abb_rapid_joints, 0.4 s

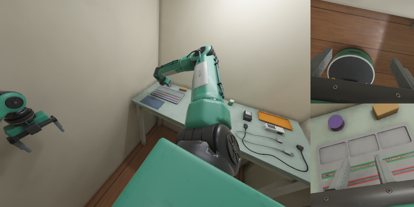R joints -43 112 7 73 74 -62 -77, 495 -859 910, -6 -64 -76, -100 9 0, 46. L joints 89 10 -82 73 86 -97 63, 657 -22 970, 0 0 -100, 0 -100 0, 110. Torso joints 582. Camera 103 -75 1385, 43 -65 -63, -83 -56 0
T_ROB_R: MoveAbsJ [-42.8,112.3,7.1,72.7,74.2,-62.0,-77.1], vmax, fine, tool0;
T_ROB_R: g_MoveTo 46.4;
T_ROB_L: MoveAbsJ [88.6,9.7,-81.7,72.9,86.2,-97.2,62.8], vmax, fine, tool0;
T_ROB_L: g_MoveTo 110.0;
Set_torso [582.3];

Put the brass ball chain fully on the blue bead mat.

T_ROB_R: MoveAbsJ [-44.4,112.6,5.3,74.4,67.0,-58.0,-73.5], vmax, fine, tool0;
